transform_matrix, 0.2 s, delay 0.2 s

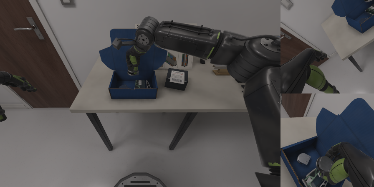R 572 39 146, 0 0 -100, 89 45 0, 36, tips 16 22 124, 21 72 125, 4 74 125, -13 73 122, -27 70 109. L 326 389 186, 0 0 -100, -100 0 0, 96, tips 15 12 123, 21 -106 124, 4 -106 125, -13 -107 122, -28 -104 102. Base. Head 0 45. Camera 103 3 446, 71 0 -71, 0 -100 0
right matrix: -0.455 0.891 0.000 0.572 0.891 0.455 0.002 0.039 0.002 0.000 -1.000 0.146; gripper: 0.036; thumb: 0.016 0.022 0.124; index: 0.021 0.072 0.125; middle: 0.004 0.074 0.125; ring: -0.013 0.073 0.122; little: -0.027 0.070 0.109
left matrix: 0.000 -1.000 -0.002 0.326 -1.000 0.000 -0.002 0.389 0.002 0.002 -1.000 0.186; gripper: 0.096; thumb: 0.015 0.012 0.123; index: 0.021 -0.106 0.124; middle: 0.004 -0.106 0.125; ring: -0.013 -0.107 0.122; little: -0.028 -0.104 0.102
base: 0.000 0.000 0.000
head: 0.001 0.785

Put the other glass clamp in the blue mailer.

right matrix: -0.507 0.862 0.005 0.573 0.862 0.507 -0.004 0.096 -0.006 0.002 -1.000 0.137; gripper: 0.021; thumb: 0.017 0.061 0.108; index: 0.021 0.052 0.119; middle: 0.004 0.060 0.122; ring: -0.012 0.067 0.120
left matrix: 0.000 -1.000 -0.001 0.326 -1.000 0.000 0.000 0.389 0.000 0.001 -1.000 0.186
